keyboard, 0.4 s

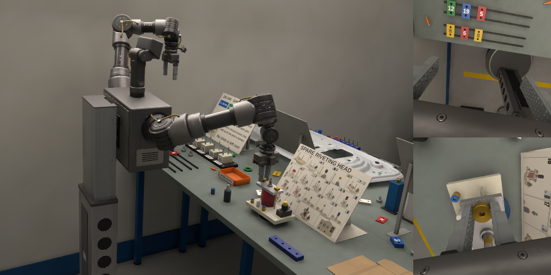R 312 814 1925, 0 100 0, 82 0 57, 23. L -157 499 2482, 0 100 0, 47 0 -88, 110. Base. Camera 961, 2 32 95, 100 -7 0

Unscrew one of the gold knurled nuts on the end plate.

R> q31 z12
